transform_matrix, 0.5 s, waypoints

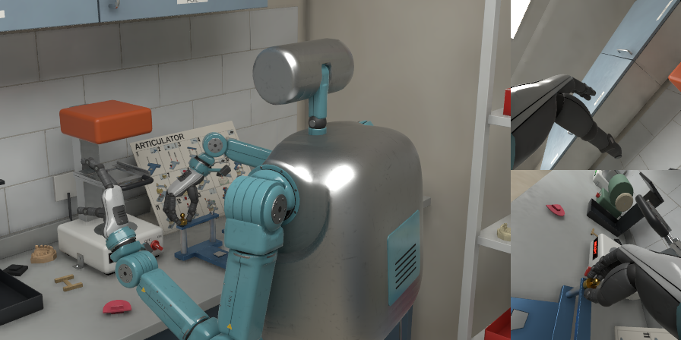R 542 -182 1022, -1 -1 -100, 59 80 -1, 17, tips 14 31 124, 24 63 125, 7 63 125. L 497 217 1236, 97 -6 23, 23 8 -97, 96, tips 15 12 123, 21 -106 124, 4 -106 125. Base. Camera -609 1304 1735, 50 -81 -29, -85 -52 -1
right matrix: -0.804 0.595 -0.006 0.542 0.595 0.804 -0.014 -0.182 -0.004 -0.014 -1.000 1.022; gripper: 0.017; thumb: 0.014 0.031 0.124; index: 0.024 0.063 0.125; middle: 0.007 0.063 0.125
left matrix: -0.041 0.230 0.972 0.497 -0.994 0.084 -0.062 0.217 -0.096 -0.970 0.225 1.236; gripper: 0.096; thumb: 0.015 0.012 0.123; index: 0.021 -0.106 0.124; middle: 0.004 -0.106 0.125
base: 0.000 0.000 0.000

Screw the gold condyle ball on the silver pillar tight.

right matrix: 0.109 0.994 -0.007 0.542 0.994 -0.109 0.001 -0.180 0.000 -0.007 -1.000 1.022; gripper: 0.003; thumb: 0.016 0.040 0.121; index: 0.023 0.059 0.124; middle: 0.006 0.059 0.124
left matrix: -0.041 0.229 0.972 0.497 -0.995 0.084 -0.061 0.217 -0.096 -0.970 0.225 1.236
